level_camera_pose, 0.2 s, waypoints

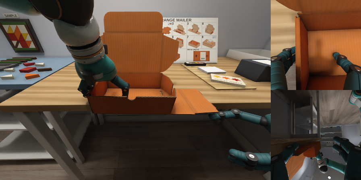R 223 220 150, -91 35 23, -24 2 -97, 92, tips 0 -55 146, 12 54 147, -12 54 146. L -86 180 257, 2 93 38, 99 2 -11, 91, tips 0 54 145, 12 -54 147, -12 -54 146. Base. Head 0 32. Camera 1000, 0 53 85, 100 0 0
R556555288409535523476502403092t500500500i500500500m500500500 L478545314502593538599502489091t500500500i500500500m500500500 B500500500 E500500

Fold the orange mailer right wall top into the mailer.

R553555288409535523476502403092 L478547314499593537599506490094t500503501
